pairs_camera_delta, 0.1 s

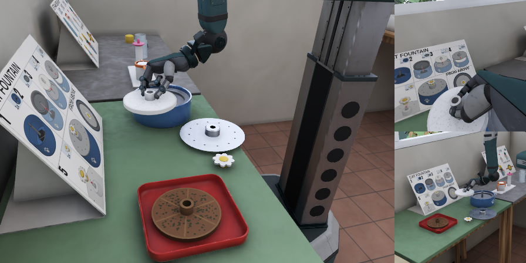R -123 -103 809, -29 90 -34, -94 -21 27, 12, tips 15 27 124, 15 64 125, 7 44 65. Camera 465, 4 -86 -50

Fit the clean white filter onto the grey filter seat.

position x=+1 y=-42 z=+40 rotation rx=-0.3 ry=+4.7 rz=+2.8 grip=-12 thumb thumb_x=+1 thumb_y=+15 thumb_z=-4 index index_x=+2 index_y=-14 index_z=-4 middle middle_x=+0 middle_y=+0 middle_z=-1
